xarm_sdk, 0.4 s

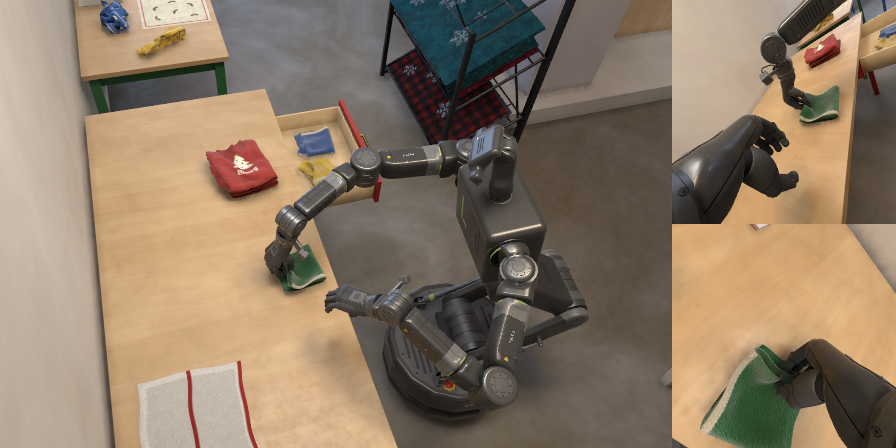R 653 -36 814, -40 -11 -91, 88 23 -41, 1, tips 16 42 123, 21 58 125, 4 58 125, -13 55 122, -28 57 109. L 527 183 922, 17 -17 -97, -71 66 -24, 39, tips 15 -20 124, 21 -74 125, 4 -74 125, -13 -75 122, -28 -77 109. Base. Camera 788 1008 2383, -16 -60 -78, -98 18 6
right.set_servo_cartesian([653.1, -35.7, 813.8, -155.7, 0.0, 104.9])
right.set_gripper_position(11)
right.move_thumb(15.6, 41.7, 122.7)
right.move_index(20.8, 58.4, 124.9)
right.move_middle(4.4, 57.6, 124.7)
right.move_ring(-12.7, 55.2, 121.9)
right.move_little(-27.5, 57.4, 109.5)
left.set_servo_cartesian([527.1, 182.5, 922.1, -166.1, -0.2, -132.8])
left.set_gripper_position(349)
left.move_thumb(14.6, -19.8, 124.3)
left.move_index(21.1, -74.2, 125.3)
left.move_middle(4.1, -74.2, 125.1)
left.move_ring(-12.7, -75.1, 121.6)
left.move_little(-27.8, -76.6, 109.4)
base.move(0.0, 0.0, 0.0)

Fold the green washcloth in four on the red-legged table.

right.set_servo_cartesian([659.0, -34.2, 816.9, -157.0, 0.2, 104.9])
right.set_gripper_position(184)
right.move_thumb(14.9, 30.5, 124.3)
right.move_index(20.9, 63.1, 125.1)
right.move_middle(3.8, 63.2, 125.2)
right.move_ring(-12.7, 63.5, 121.3)
right.move_little(-28.0, 65.1, 109.5)
left.set_servo_cartesian([527.2, 182.6, 922.0, -166.1, -0.2, -132.8])
left.set_gripper_position(352)
left.move_thumb(14.8, -19.5, 124.3)
left.move_index(21.1, -74.3, 125.3)
left.move_middle(4.2, -74.3, 125.1)
left.move_ring(-12.7, -75.1, 121.5)
left.move_little(-27.8, -76.8, 109.4)
base.move(0.0, -0.2, 0.0)
